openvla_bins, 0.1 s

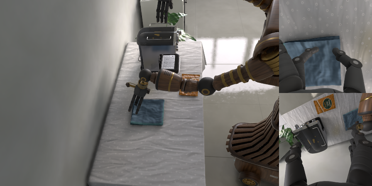R 152 -448 1488, 12 69 71, -42 69 -59, 126, tips 0 -75 145, 23 74 147, 0 74 147, -23 74 147. L -13 47 1676, -20 62 76, 28 -70 65, 35, tips 0 28 145, 23 -103 129, 0 -25 147, -23 -103 129. Camera 1290, -12 -69 -71

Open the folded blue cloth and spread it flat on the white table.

128 128 128 128 128 128 255 128 128 128 128 128 128 128 128 128 128 128 128 126 126 129 127 120 121 73 128 128 128 128 128 128 128 128 128 128 128 128
